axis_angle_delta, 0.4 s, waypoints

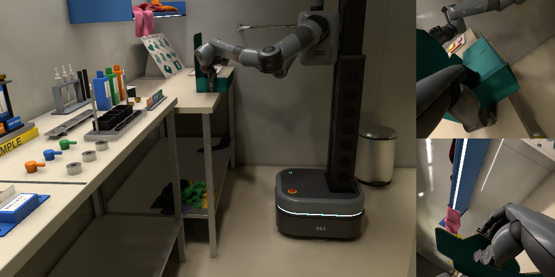R 646 -147 974, -6 97 22, 100 5 5, 34, tips 17 19 124, 26 72 124, 6 67 125, -15 69 121. L 556 119 825, 1 -7 -100, -4 100 -7, 41, tips 17 -20 123, 26 -78 124, 6 -77 124, -15 -79 121. Base. Camera 263 1885 1187, 17 -93 -33, -98 -16 -5

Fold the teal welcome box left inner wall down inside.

right position: 0.0 0.0 0.0; gripper: 8.6; thumb: 0.0 -2.7 -0.1; index: 0.3 2.6 0.1; middle: 0.0 3.2 0.0; ring: -0.3 2.9 0.0
left position: 0.0 0.1 0.0; gripper: 4.2; thumb: 0.0 0.2 0.0; index: 0.0 0.1 0.0; middle: 0.0 0.1 0.0; ring: 0.0 0.2 0.0
base: 0.0 0.0 0.0
